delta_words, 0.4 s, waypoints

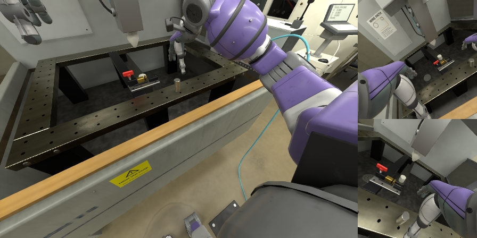R -6 230 491, -1 100 3, -39 -3 92, 96, tips 15 -12 123, 24 105 124, 6 106 125, -10 40 66. L -207 41 217, 0 100 0, 53 0 -85, 96, tips 15 12 123, 21 -106 124, 4 -106 125, -13 -107 122. Camera 1366, 0 76 64, 100 0 0

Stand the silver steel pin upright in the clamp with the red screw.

R right 3 down 3 near 4 tipnear 2 cw 2 tipright 1t500500500i499500500m500500500r500501500 L right 0
